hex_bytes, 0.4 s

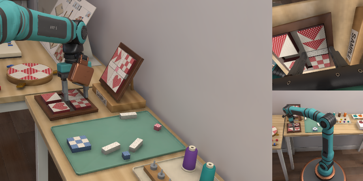R -157 603 1190, 11 98 -18, 86 0 52, 63. Camera 635, 4 43 90, 100 -9 0

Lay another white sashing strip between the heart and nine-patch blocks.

5A57E16B97E77407AA6D2
